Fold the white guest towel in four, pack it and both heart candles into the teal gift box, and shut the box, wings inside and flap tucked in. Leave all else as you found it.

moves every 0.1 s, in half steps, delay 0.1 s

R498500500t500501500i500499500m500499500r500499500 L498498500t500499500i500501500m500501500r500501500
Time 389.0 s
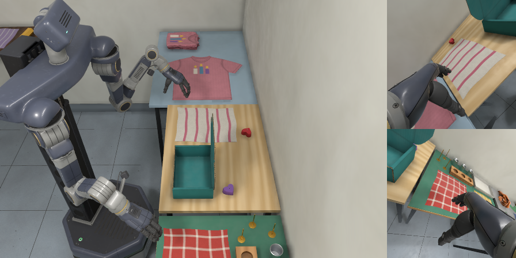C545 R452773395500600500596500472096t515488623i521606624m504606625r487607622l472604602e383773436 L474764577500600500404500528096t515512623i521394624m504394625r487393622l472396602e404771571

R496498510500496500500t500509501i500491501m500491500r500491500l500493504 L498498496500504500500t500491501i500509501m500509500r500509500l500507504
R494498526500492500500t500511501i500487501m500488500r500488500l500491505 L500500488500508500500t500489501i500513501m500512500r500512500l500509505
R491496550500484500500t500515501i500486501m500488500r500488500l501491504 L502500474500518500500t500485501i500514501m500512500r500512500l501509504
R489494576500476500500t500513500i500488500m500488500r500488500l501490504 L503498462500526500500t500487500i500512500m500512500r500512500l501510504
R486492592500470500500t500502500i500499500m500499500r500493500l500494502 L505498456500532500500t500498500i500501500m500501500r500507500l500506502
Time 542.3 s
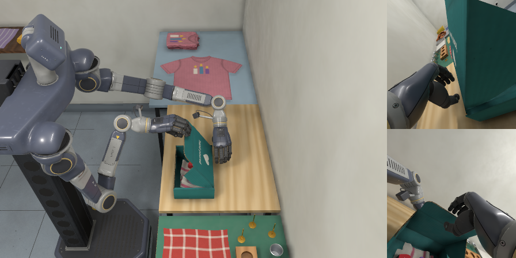C545 R487734476571570499570429500030t515524624i521569625m504570625r487570622l473572609e407772427 L522780481501597476496524597036t515479624i521428625m504427625r488427622l472425610e452732545

R504506499 L488520486
R502504499 L491514489
R502502499 L494508492
hold
R498498499 L496500499
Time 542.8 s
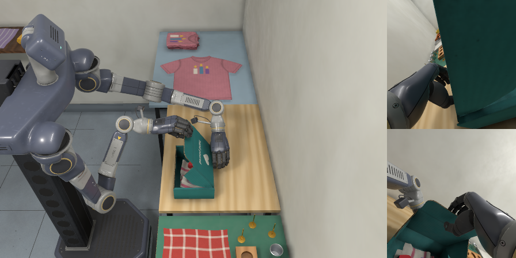C545 R489735476571570500570429500030t515524624i521569625m504570625r487570622l473572609e406772426 L520784479501597476496524597036t515479624i521428625m504427625r488427622l472425610e451735544

hold
hold
Li500499501
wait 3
Li500501500
hold
hold
Rt500504500i500495500m500495500r500495500l500495500 Li500501499
hold
Ri500495500m500495500r500495500l500495500
Rt500503500i500495500m500495500r500494500l500495500
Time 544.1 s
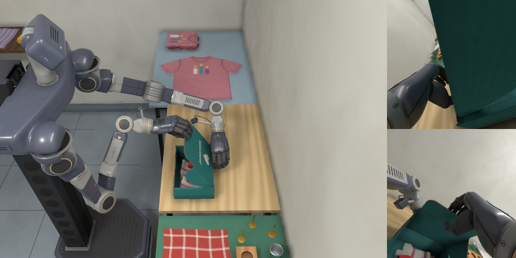C545 R489735476571570500570429500023t515527624i521565625m504566625r487566622l473568609e406772426 L520784479501597476496524597036t515479624i521428625m504427625r488427622l472425610e451735544

Rt500503500i500495500m500495500r500495500l500495500
Rt499503500i500495500m500495500r500494500l500495500
Rt499503500i500494500m500495500r500494500l500495500 Li501500500
Rt500504500i500494500m500495500r500494500l500495500
Rt500504500i500494500m500495500r500494500l500495500
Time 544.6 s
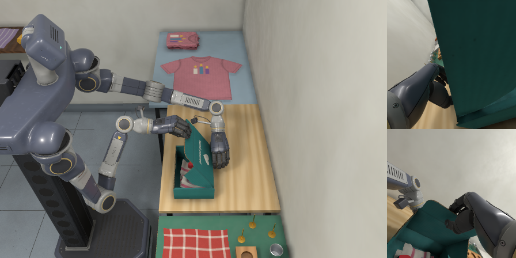C545 R489735476571570500570429500012t515531624i521558626m504558625r487558622l473561609e406772426 L520784479501597476496524597036t515479624i521428625m504427625r488427622l472425610e451735544

Rt500504500i500494499m500495500r500500499l500495500
Rt500504500i500499499m500495500l500495500
Rt500504500m500496500l500496500
Rt500504500i500502500l500499500
Rt500502499i500499500l500499500
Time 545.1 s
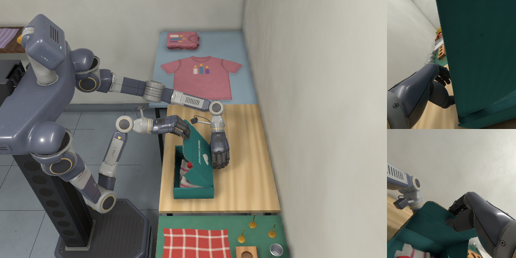C545 R489735476571570500570429500002t515536624i521554625m504552626r487557621l472555610e406772426 L520784479501597476496524597036t515479624i522428625m504427625r488427622l472425610e451735544

Rt501508497i499495499m500497498
Rt501514495i499492497m500495497r501499500
Rt502516494i499492497l501498499
Rm501494497
Rr500499500l501498499
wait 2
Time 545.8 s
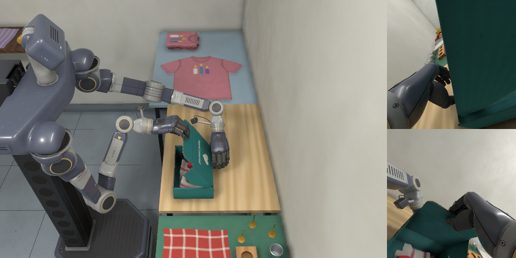C545 R489735477571570500570429500000t515539624i521552625m504552625r488556621l473555609e406772426 L520784479501597476496524597036t515479624i522428625m504427625r488427622l472425610e451735544

hold
R494502500500500494500
R490506499500500487500
R484514497502502480500
R482520499502502473500
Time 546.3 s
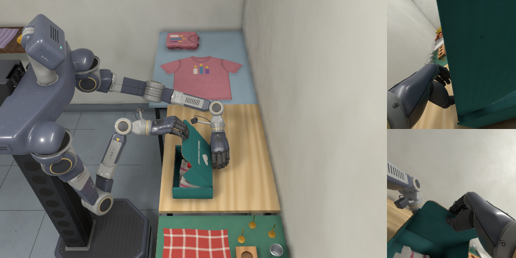C545 R487736477577564500564423500000t515539623i521552625m504552625r488556621l473555609e401773423 L520784479501597476496524597036t515479624i522428625m504427625r488427622l472425610e451735544

R482524499501502471500
R486526498499500468500
R492526498500500466500
R495528496502500467500 Li499500501
R499532498501502469500 Lt500500501
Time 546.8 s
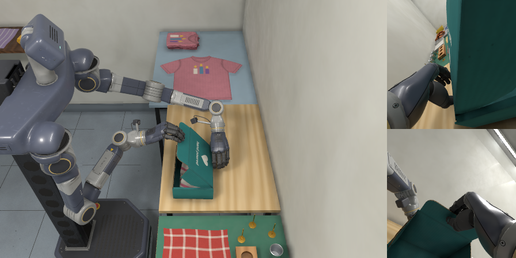C545 R484740477593538500538407500000t515539623i521553625m504552625r488556621l473556610e386774415 L520784479501597476496524597036t514479624i521428625m504427625r488427622l472425610e451735544

R503534497499502468500t501513495i500491496r500499500
R505534497501500469500
R509536497501500469500t501513495i499491496m500494497l500497499 Lt503499500
R514540496501502469500 Li501501499
R518542497501502469500 Lt504499500
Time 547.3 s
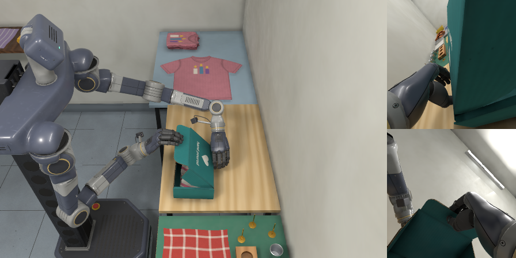C545 R483745477600508499508400501000t515543622i521555625m504555626r488556622l472557610e384774414 L521784479502597476495524597037t512479624i520427626m504427625r488427622l472425610e451735543

R520540496501500469500 Lt505499500
R520534496502500473500
R516526496502500480500 Lt505499500i501500500
R511518497500500487500 Li501500500
R507512498499500496500 Lt504500500
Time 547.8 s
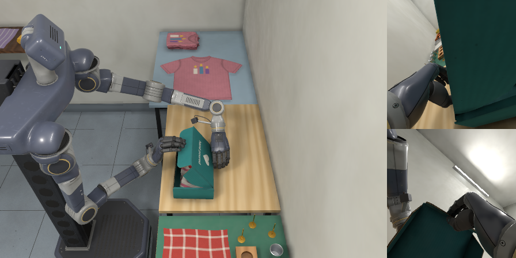C545 R486751477599484500484401500000t515540623i520555625m504556626r488556622l472555609e390774417 L521784479501597476496524597036t515478624i521428625m504427625r488427622l472425610e451735544

hold
R505506497 Lt503500500
Rt502514495i500490497
Rt502511496i500493497m501493497
R501502496500500506500t501504499i500498499m500498499r500499500
R499498498500500513500t500499500i500501500m500501500r500501500l500501500
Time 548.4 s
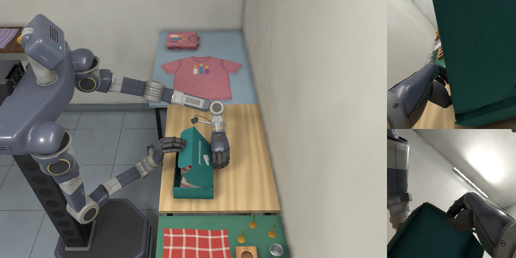C545 R486751477599484500484401500000t515540623i521555625m504556626r488556622l472555609e391774417 L521784479501597476496524597036t515479624i521428625m504427625r488427622l472425610e451735544

R492490498500502521500t500498500i499502500m500502500r500502500l500503500
R486482498502502528500t500497500i499503500m500503500r500504500l500504500
R478478497501500532500t500496500i500503500m500504500r500505500l500505500 Lt502500500
R471476498500500534500t500487501i500512500m500511499r500511500l499513500 Lt501500500
R465472500500500534500t500481501i501517499m500517498r500513500l499515501
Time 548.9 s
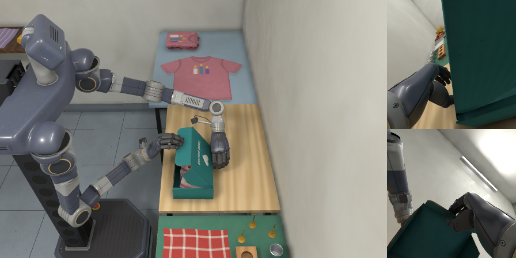C545 R481747476599510499510401500013t515534624i520562626m504563627r488562622l472561609e382774413 L520784479501597476496524597036t517479624i522428625m504427625r488427622l472425610e451735544

R460470500502500536500i501517498m500513498r500510500l498516500 Lt498500500
R465470498502500536500i501509499m500508499r500509500l501510500 Li499500500
R475468499500500535500i500502500m500502500 Lt498500500
R487468500500500535500i500498501l501502500
R498468499500500535500
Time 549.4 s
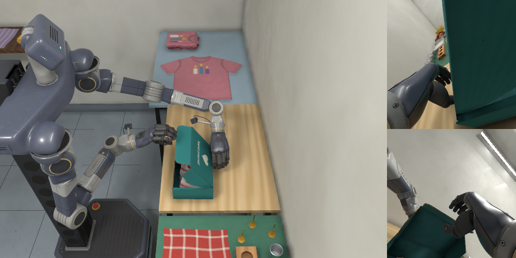C545 R474740476590543499543410499043t515518624i521577625m504576625r488576622l473578609e383774412 L520784479501597476496524597036t515479624i521428625m504427625r488427622l472425610e451735544

R502468499500500535500
R504466499500500535500
R506468500500500535500
R510472501500500535500
R518480501500500535500
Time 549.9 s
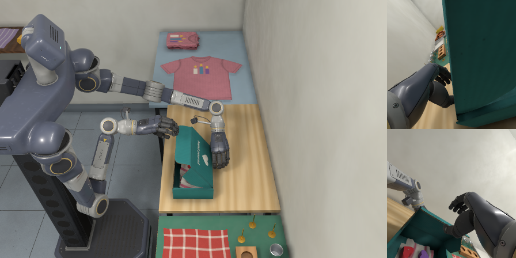C545 R475733476571571499571429499043t515518624i521576625m504576625r488576622l472578609e404772425 L520784479501597476496524597036t515479624i521428625m504427625r488427622l472425610e451735544

R525488499500500535500
R532496499501500538500
R538500499502500536500
R540500498500500535500
R540502498500500535500
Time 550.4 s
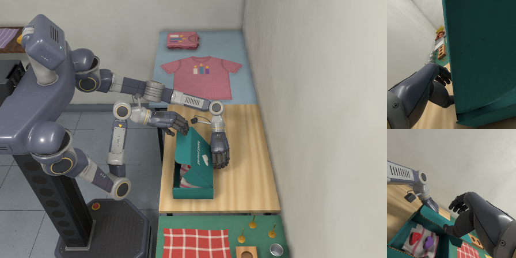C545 R483733477546589499589454499043t515518624i521576625m504576625r488576622l472578609e420765436 L520784479501597476496524597036t515479624i521428625m504427625r488427622l472425610e451735544

R538502499502500534500
R536502498501500530500
R526500497499500523500
R516500496502500515500
hold
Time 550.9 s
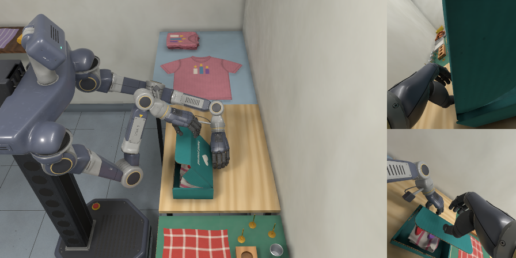C545 R492734477518598500598482500043t515518624i521576625m504576625r488576622l472578609e433754444 L520784479501597476496524597036t515479624i521428625m504427625r488427622l472425610e451735544

hold
R498498499500500500500
hold
hold
hold
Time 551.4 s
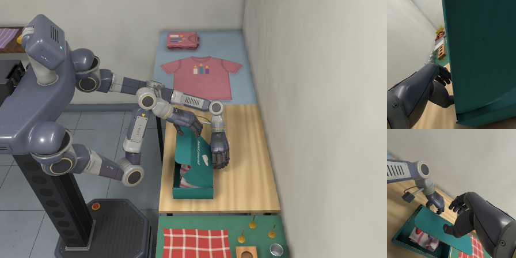C545 R492734477517599500599483500043t515518624i521576625m504576625r488576622l472578609e433753444 L520784479501597476496524597036t515479624i521428625m504427625r488427622l472425610e451735544

hold
R496506499499500502500
R494514498500502506500
R492524500501502511500
R492532500500500513500
R492538498499500510500
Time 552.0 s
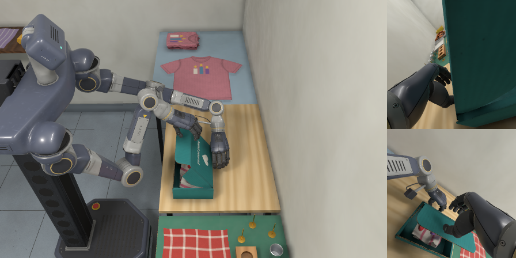C545 R491739477510599500599490499043t515518624i521576625m504576625r488576622l472578609e432755443 L520784479501597476496524597036t515479624i521428625m504427625r488427622l472425610e451735544

R494540498499500510500
R501538498501500511500
R505538497501500509500
R511538497500502506500
R513538498
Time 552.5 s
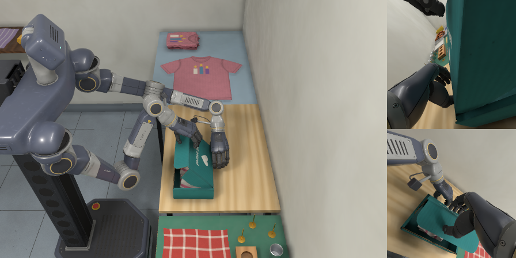C545 R491749477501600500600499498047t515514624i521576625m504576625r488576622l472578609e429757442 L520784479501597476496524597036t515479624i521428625m504427625r488427622l472425610e451735544

R507536498501500498500t500504500
R499536498500500494500t500506500 Li501500500
R490536499500500487500t500508500
R482536499500500481500t500509500
R475536499499500475500t501510499
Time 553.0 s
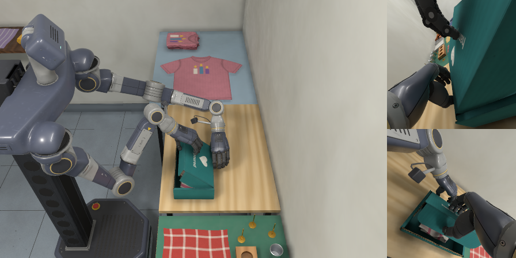C545 R490759477508600500600492499047t514514625i521576625m504576625r488576622l472578609e421764437 L520784479501597476495524597036t515479624i521428625m504427625r488427622l472425610e451735544

R475534499500500473500t501510499
R477534499500500473500t501506499i500498500m500499500r500494500l500494500 Li501500501
R478534497499500475500t501508499i500495499m500497499
R480534498499500477500t501507499
R484530499500500481500r500499500
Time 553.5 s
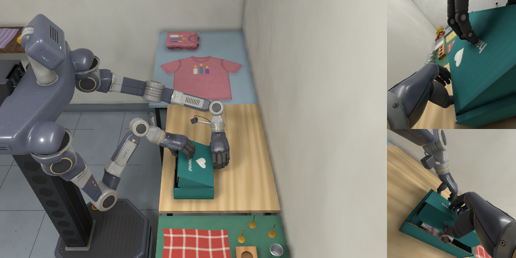C545 R485767477531595499595469499046t515515624i521575625m504577625r488572622l472572609e404772427 L520784479501597476495524597037t515479624i521427626m504427625r488427622l472425610e451735544

R485522500502500488500m500497500r500498499
R490516499500500492500t500509499 Li500501499
Ri500496500r500498499
Rr500499500
hold
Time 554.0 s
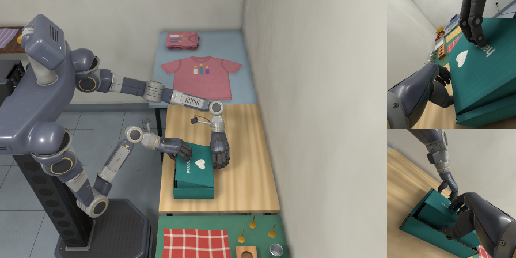C545 R484770477538592499592462499047t515515624i521575625m504578625r487572622l472572609e399773423 L520784479501597476495524597036t515479624i521428625m504427625r488427622l472425610e451735544

hold
R496502499501500502500t500504500i500498500m500498500
R494504498501500504500t500499500i500499500m500499500r500500499
R492504500t500499500i500501500m500501500r500501500l500502500 Li500499500
R492502500501500504500t500499500i500502500m500502500r500503500l500503500
R490502499500500506500t500497500i500503500m500504500r500504500l500505500
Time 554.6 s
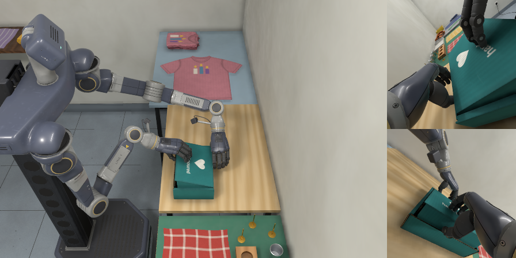C545 R483771477537593499593463499051t515512624i521578626m504580626r487574621l473573609e399773423 L520784479501597476495524597036t515479624i521428625m504427625r488427622l472425610e451735544

R490504499500500506500t500493500i500509500m500507500r500508501l500512500 Li499500500
R489504501500500506500t500491500i500514499m500512499r500516500l500516499
R489504501i500514499m500512499r500517499
R492502500501500504500i500510499m500509499r500512499
R490500499500500506500i500501500m500501500r500503500 Li501500500
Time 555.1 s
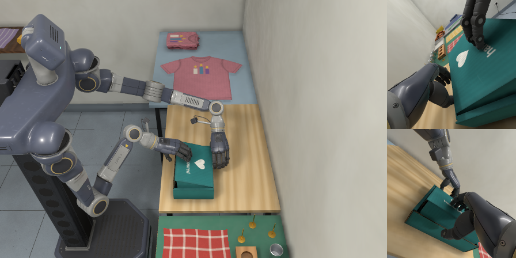C545 R480772477532595500595468499077t515503624i521595625m504595625r487593621l473591608e399773424 L520784479501597476496524597036t515479624i520428625m504427625r488427622l472425610e451735544

R490500499500500508500i500496501m500497501r500499501l500501500
R490504499501500511500m500495501r500498500
R488514498500500515500i500495501l500501500
R490520499499500516500i500495500m501494500r500499500l500501500
R492522500500500515500
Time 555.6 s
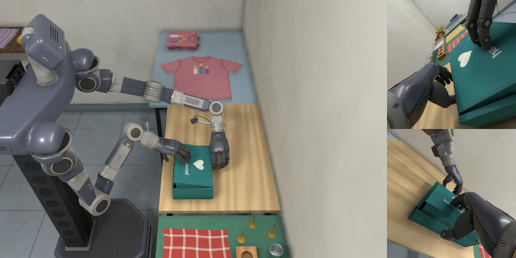C545 R478774477521598499598479499075t515503624i521591626m504594625r487592621l473592608e401773425 L520784479501597476496524597036t515479624i521428625m504427625r488427622l472425610e451735544

R492520500500500513500m501494500
R494514498501500509500
R496510499500500506500i500501500m500495500
Ri500502500
Rm499496500
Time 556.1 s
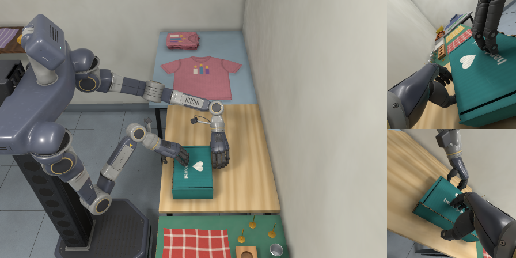C545 R477777477515599499599485499073t515503624i521590625m505591625r487591622l473592608e402773425 L520784479501597476496524597036t515479624i521428625m504427625r488427622l472425610e451735544

hold
hold
R499494498t500494500i500506500m500503501r500506500l499506497 L499488502t500509500i500491500m500492500r500491500l500492500
R499482496m500505501 L503476505t500517500i500483500m500484500r500483500l501486500
R504464493501500496500m500507500 L507462511m500485500
R505454489 L510450516
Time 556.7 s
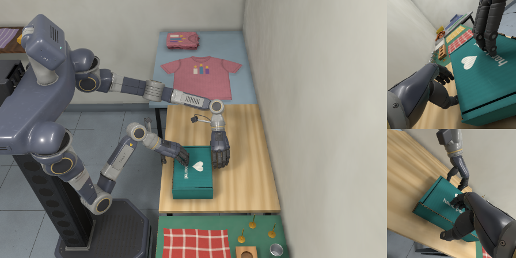C545 R477775476514599499599486499082t515497624i521596625m504594626r487597622l473594607e403772426 L521781480501597476496524597058t515489625i521416625m504417626r488416622l473413610e452734545

R503448482501500496500 L509440524500498500500l500497499e509470517
R497446476499500496500 L506440535500496500500e504472528
R489450461499500496500 L496444549500488500500e485488548
R481456446500500494500 L485450562500482500500e470500564
R474460436500500494500 L480454573500476500500
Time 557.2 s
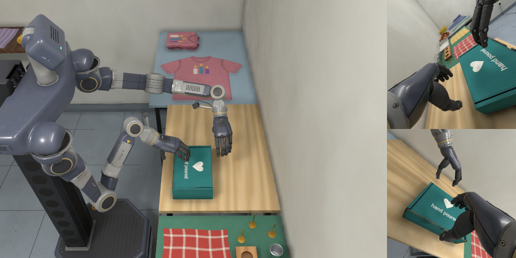C545 R477761469519598500598481499085t515496624i521597625m504597625r487597622l473594607e405772427 L522766490503597476489524596070t515496624i521411625m504411626r488411622l473409609e449729557

R471460431499500496500 L476454578500474500500
R472460429499500496500 L476454580500474500500
R473460429499500496500 L476454578499474502500
R473464431499500496500 L477456577499476502500e455492551
R474466436499502496500 L479460569500478500500e459488544
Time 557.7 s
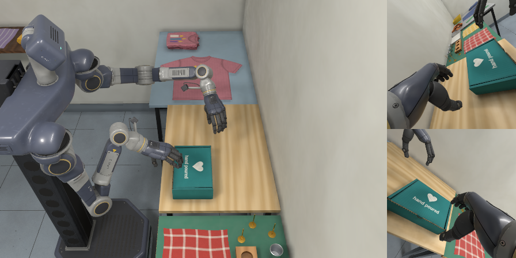C545 R470750450524597500597476499085t515496624i521597625m504597625r487597622l473594607e402773423 L517753512509597477466525591070t515496624i521411625m504411626r488411622l473409608e435730574

R481474452 L484470552500482500500
R488482469499500498500 L490480533500490500500
R495492484 L495490515502496501500
hold
hold
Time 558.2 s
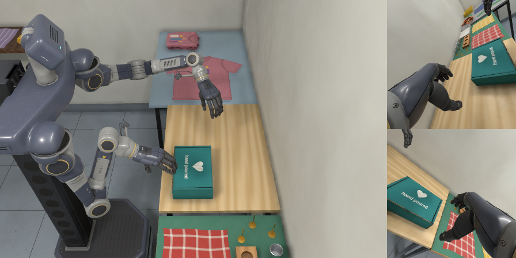C545 R466745441526597499597474499085t515496624i521597625m504597625r487597622l473594607e402773423 L514748522511597479456524586070t515496624i521411625m504411626r488411622l473409608e430729578

hold
R496498499
hold
hold
hold
hold
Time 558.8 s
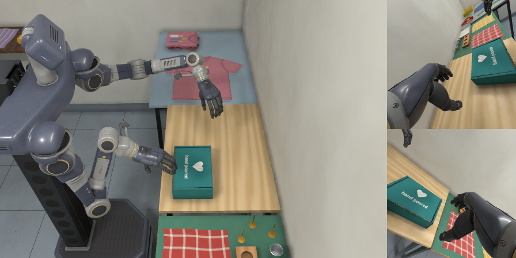C545 R466745441526597499597474499085t515496624i521597625m504597625r487597622l473594607e402773423 L514748522511597479456524587070t515496624i521411625m504411626r488411622l473409608e430729578

hold
hold
hold
hold
hold
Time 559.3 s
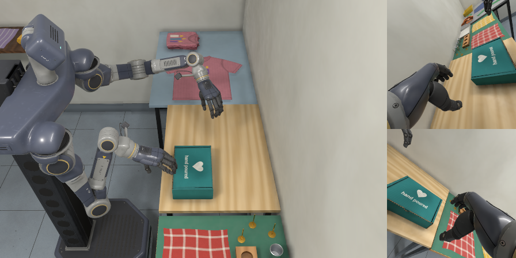C545 R466745441526597499597474499085t515496624i521597625m504597625r487597622l473594607e402773423 L514748522511597479456524586070t515496624i521411625m504411626r488411622l473409608e430729578

done
